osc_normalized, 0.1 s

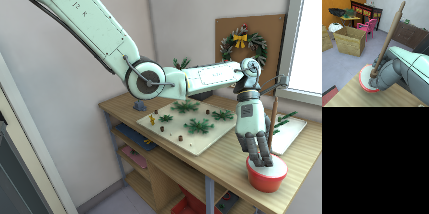R 536 -245 106, 15 -34 -93, -92 -39 0, 42, tips 19 27 148, 31 88 150, 8 88 150, -13 50 75. Camera 73 -480 521, 44 78 -44, 84 -54 -12

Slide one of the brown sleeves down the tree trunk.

[-0.016, 0.029, 0.019, 0.000, 0.000, 0.027, 0.27, 0.000, 0.000, 0.000, 0.000, 0.000, 0.000, 0.000, 0.000, 0.000, 0.000, 0.000, 0.000]
